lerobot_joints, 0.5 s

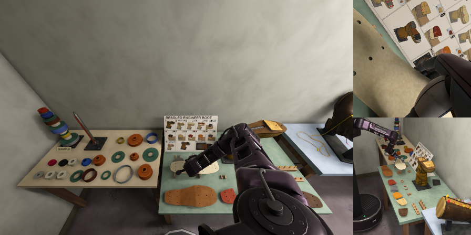R joints 61 52 -122 101 16 -72 116, 385 -317 111, -14 -24 -96, 87 -50 0, 81, tips 13 -14 102, 17 92 103, 4 91 103, -10 94 100, -23 85 87. Torso joints 772. Base. Camera 125 -45 822, 66 -38 -65, -50 -87 0
{"j1.pos": 60.7, "j2.pos": 51.6, "j3.pos": -122.2, "j4.pos": 100.8, "j5.pos": 15.5, "j6.pos": -72.0, "j7.pos": 116.1, "grip.pos": 100, "thumb_x.pos": 13.0, "thumb_y.pos": -13.8, "thumb_z.pos": 101.9, "index_x.pos": 17.5, "index_y.pos": 92.4, "index_z.pos": 102.8, "middle_x.pos": 3.6, "middle_y.pos": 91.2, "middle_z.pos": 103.4, "ring_x.pos": -10.4, "ring_y.pos": 94.3, "ring_z.pos": 99.9, "little_x.pos": -23.4, "little_y.pos": 85.5, "little_z.pos": 87.1, "t1.pos": 772.1, "forward.pos": 0.0, "left.pos": 0.0, "turn_left.pos": 0.0}

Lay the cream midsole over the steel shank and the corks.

{"j1.pos": 74.6, "j2.pos": 75.8, "j3.pos": -123.8, "j4.pos": 118.6, "j5.pos": 17.1, "j6.pos": -69.7, "j7.pos": 101.0, "grip.pos": 97, "thumb_x.pos": 12.6, "thumb_y.pos": 3.0, "thumb_z.pos": 105.9, "index_x.pos": 17.8, "index_y.pos": 82.4, "index_z.pos": 105.9, "middle_x.pos": 3.6, "middle_y.pos": 87.3, "middle_z.pos": 103.9, "ring_x.pos": -10.1, "ring_y.pos": 91.3, "ring_z.pos": 100.9, "little_x.pos": -23.4, "little_y.pos": 85.5, "little_z.pos": 87.0, "t1.pos": 771.7, "forward.pos": 0.0, "left.pos": 0.0, "turn_left.pos": 0.0}
